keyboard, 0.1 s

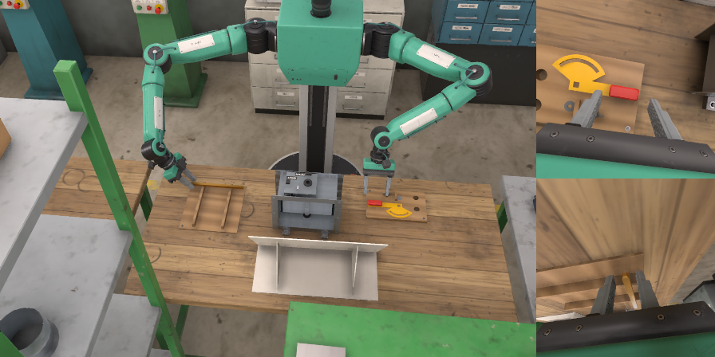R -356 1538 1366, 57 82 -8, 13 0 99, 31. L 347 1504 1271, -5 91 -42, -99 0 12, 68. Base. Camera 1579, -3 75 67, 100 4 0

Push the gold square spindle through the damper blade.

R> a1 f4
